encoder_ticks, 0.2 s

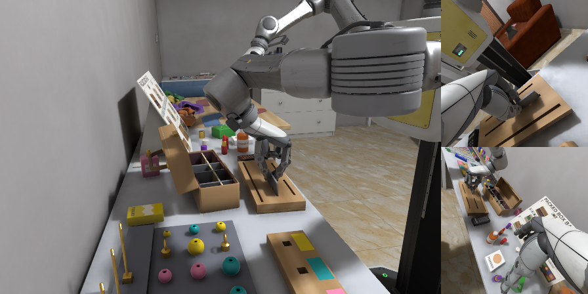R joints 31 129 -49 125 -36 30 135, 422 -392 204, 0 0 -100, 82 57 0, 104, tips 9 -10 133, 25 112 135, 7 113 135, -11 113 131. L joints 80 41 -74 106 125 -90 -106, 483 58 54, -1 -12 -99, 100 -5 0, 0, tips 17 -42 134, 25 -58 135, 7 -58 136, -11 -44 69. Torso joints 624. Base. Camera 698 730 354, -13 -94 -31, -99 15 -3
2395,3511,1487,3469,1633,2385,3586,104,9,-10,133,25,112,135,7,113,135,-11,113,131,2963,2517,1209,3251,3471,1026,844,0,17,-42,134,25,-58,135,7,-58,136,-11,-44,69,624,0,0,2048

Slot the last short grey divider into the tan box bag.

2395,3511,1487,3469,1633,2385,3586,104,9,-10,133,25,112,135,7,113,135,-11,113,131,2964,2517,1209,3252,3472,1025,845,0,18,-55,129,24,-52,133,6,-52,133,-11,-44,66,624,0,0,2048
